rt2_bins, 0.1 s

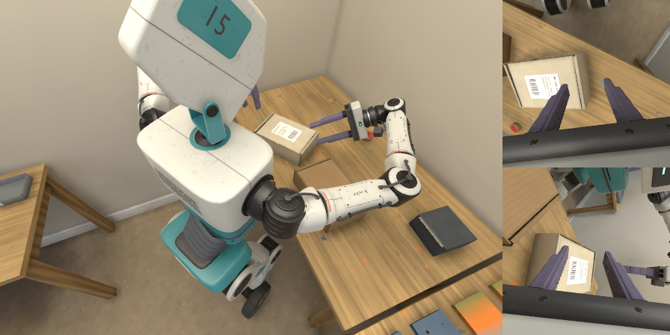R 450 -111 167, -52 73 -44, -4 50 87, 64. L 430 192 172, 2 -27 -96, -7 96 -27, 64. Base. Camera -157 -357 794, 43 42 -80, 65 -76 -6

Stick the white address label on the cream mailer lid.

0 128 128 128 128 128 128 128 127 131 129 128 128 128 127 128 128 128
